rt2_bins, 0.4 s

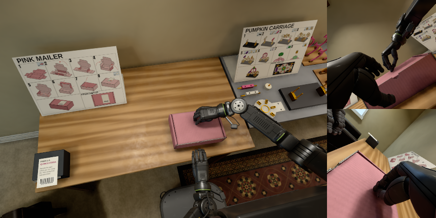R 464 11 83, 4 37 -93, 10 92 37, 0, tips 12 40 101, 20 42 105, 3 41 104, -10 42 102, -23 43 92. L 301 38 87, 72 -23 -66, -67 2 -74, 50, tips 13 -8 104, 17 -71 105, 3 -71 105, -10 -71 102, -23 -72 92. Base. Camera 176 286 925, 41 -14 -90, -20 -98 6

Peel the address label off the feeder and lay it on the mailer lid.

0 132 118 148 118 130 126 254 128 128 128 128 128 128 128 128 128 128 128 128 128 128 128 135 195 148 136 163 123 154 128 125 128 128 133 128 128 133 128 128 132 128 128 133 128 128 128 128
